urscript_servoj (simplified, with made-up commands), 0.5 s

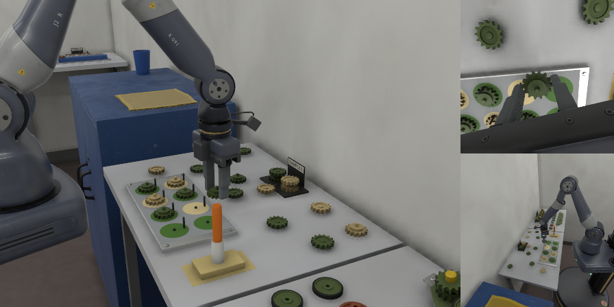R joints 24 40 103 0 37 -21, 416 -159 864, 0 0 -100, -7 -100 0, 42. Torso joints 524. Base. Camera -113 -849 1275, 59 72 -36, 77 -64 -1
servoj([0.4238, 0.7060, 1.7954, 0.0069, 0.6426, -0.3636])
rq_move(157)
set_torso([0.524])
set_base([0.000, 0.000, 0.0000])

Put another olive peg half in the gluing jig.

servoj([0.5420, 0.6849, 1.8889, 0.0022, 0.5756, -0.5001])
rq_move(179)
set_base([0.000, 0.000, -0.0003])
